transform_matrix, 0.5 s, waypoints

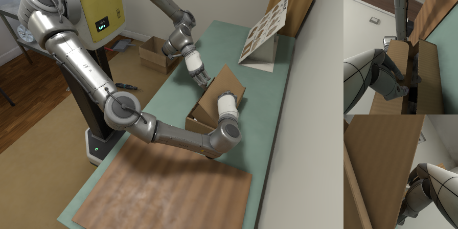R 685 -7 901, 19 75 -64, -52 62 58, 65, tips 9 -5 134, 13 105 136, 7 47 76, -11 44 67. L 557 30 924, 62 5 -79, -42 86 -28, 10, tips 15 -32 135, 16 -68 135, 7 -48 80, -11 -44 72. Base. Camera 726 -633 1525, -29 58 -76, 90 44 0
right matrix: -0.833 -0.521 0.188 0.685 -0.221 0.624 0.749 -0.007 -0.507 0.582 -0.635 0.901; gripper: 0.065; thumb: 0.009 -0.005 0.134; index: 0.013 0.105 0.136; middle: 0.007 0.047 0.076; ring: -0.011 0.044 0.067
left matrix: -0.667 -0.421 0.615 0.557 -0.501 0.864 0.048 0.030 -0.552 -0.277 -0.787 0.924; gripper: 0.010; thumb: 0.015 -0.032 0.135; index: 0.016 -0.068 0.135; middle: 0.007 -0.048 0.080; ring: -0.011 -0.044 0.072
base: 0.000 0.000 0.000

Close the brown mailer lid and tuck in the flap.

right matrix: -0.783 -0.592 0.194 0.680 -0.299 0.630 0.717 -0.005 -0.546 0.503 -0.670 0.895; gripper: 0.067; thumb: 0.009 -0.007 0.134; index: 0.016 0.109 0.135; middle: 0.007 0.047 0.079; ring: -0.011 0.044 0.070
left matrix: -0.667 -0.399 0.629 0.556 -0.512 0.859 0.002 0.030 -0.541 -0.321 -0.777 0.916; gripper: 0.014; thumb: 0.015 -0.032 0.134; index: 0.014 -0.075 0.136; middle: 0.007 -0.047 0.080; ring: -0.011 -0.043 0.072
